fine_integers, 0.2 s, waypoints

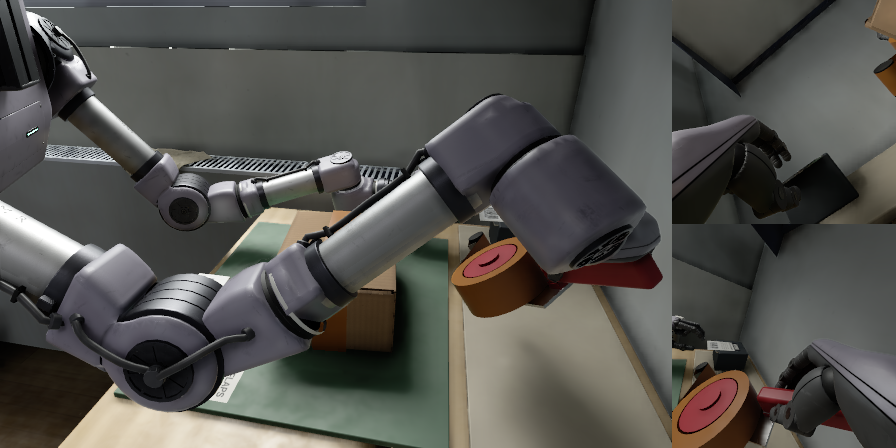R 719 -254 926, 20 43 -88, 86 35 36, 16, tips 14 28 125, 22 59 125, 5 59 125, -12 59 120, -31 60 108. L 772 124 820, 82 -33 -47, -43 18 -88, 34, tips 15 -23 124, 23 -72 125, 5 -71 125, -11 -40 66, -27 -38 59. Base. Camera 397 -641 1182, 15 89 -44, 99 -17 0
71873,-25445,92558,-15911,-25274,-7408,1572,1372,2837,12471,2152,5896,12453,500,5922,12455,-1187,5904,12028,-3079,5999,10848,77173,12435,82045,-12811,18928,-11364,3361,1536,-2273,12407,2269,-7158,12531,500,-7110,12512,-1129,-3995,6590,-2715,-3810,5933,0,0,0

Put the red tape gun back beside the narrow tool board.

72728,-27024,90302,-16948,-23246,-7511,101,1977,6837,10571,2004,3974,11582,500,4735,11882,-1184,5291,11799,-3176,5982,10848,77216,12420,82066,-12805,18931,-11365,3400,1544,-2246,12409,2247,-7163,12505,500,-7056,12486,-1131,-3995,6601,-2698,-3830,5942,-9,13,0
